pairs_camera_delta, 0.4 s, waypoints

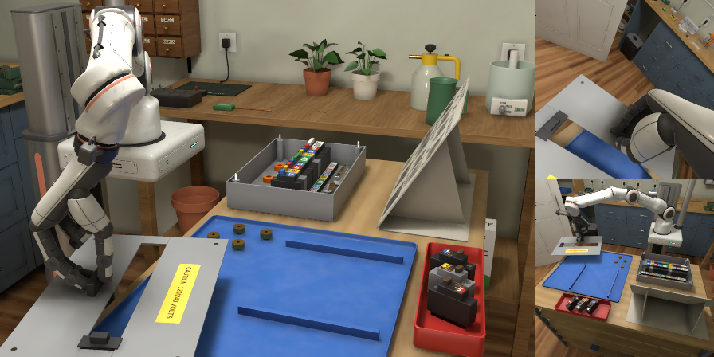R -271 149 968, 33 89 31, -94 28 19, 10, tips 22 52 175, 33 83 177, 8 84 177, -15 61 80, -31 60 72. Base. Camera 599, -2 -93 -36

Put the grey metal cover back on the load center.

position x=-1 y=-28 z=-11 rotation rx=+0.0 ry=+0.2 rz=-0.7 grip=-10 thumb thumb_x=+4 thumb_y=+38 thumb_z=-17 index index_x=-3 index_y=-19 index_z=-7 middle middle_x=-1 middle_y=-18 middle_z=-9 ring ring_x=+0 ring_y=+1 ring_z=+0 little little_x=+1 little_y=-1 little_z=+1
